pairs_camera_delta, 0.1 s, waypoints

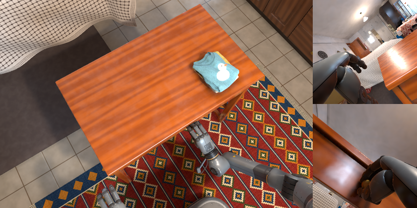R 156 114 1194, -53 -67 53, -16 -53 -83, 13, tips 18 32 123, 25 59 123, 6 63 123, -14 61 121. L -143 338 906, -33 -14 93, 48 82 29, 79, tips 16 1 123, 28 -94 125, 6 -95 125, -17 -94 121. Base. Camera 1834, -1 -36 -93

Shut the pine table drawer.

R: position x=+0 y=+0 z=+0 rotation rx=-0.8 ry=+0.2 rz=+0.1 grip=+5 thumb thumb_x=+0 thumb_y=-2 thumb_z=+0 index index_x=+0 index_y=+2 index_z=+0 middle middle_x=+0 middle_y=+4 middle_z=+1 ring ring_x=+0 ring_y=+4 ring_z=+0 | L: position x=+0 y=+0 z=-1 rotation rx=-0.6 ry=+0.2 rz=+0.1 grip=+1 thumb thumb_x=+0 thumb_y=+0 thumb_z=+0 index index_x=+0 index_y=+1 index_z=+0 middle middle_x=+0 middle_y=+1 middle_z=+0 ring ring_x=+0 ring_y=+1 ring_z=+0 | base forward=-1 left=+0 turn_left=+0.0
